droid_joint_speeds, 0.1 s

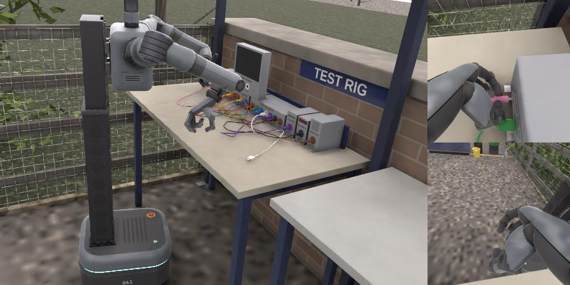R joints 84 110 -104 120 -86 102 45, 279 -436 990, 4 -47 -88, -97 19 -15, 18, tips 17 23 108, 26 71 109, 6 44 75, -13 40 67. L joints 51 88 -76 78 -103 59 -33, 548 540 873, 54 -11 -84, 52 -74 43, 0, tips 16 -34 108, 25 -54 109, 6 -45 63, -14 -43 56. Torso joints 678. Base. Camera -26 -1766 1568, 24 88 -41, 97 -23 7

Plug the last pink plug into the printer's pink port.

[0.00, 0.00, 0.00, 0.00, 0.00, 0.00, 0.00, 0.81, 0.000, 0.000, 0.000, 0.000, 0.000, 0.000, 0.000, 0.000, 0.000, 0.000, 0.000, 0.000, -0.01, -0.01, 0.00, -0.03, 0.01, -0.02, -0.02, 1.00, 0.000, 0.000, 0.000, 0.000, 0.000, 0.000, 0.000, 0.000, 0.000, 0.000, 0.000, 0.000, 0.000, 0.000, 0.000, 0.00]
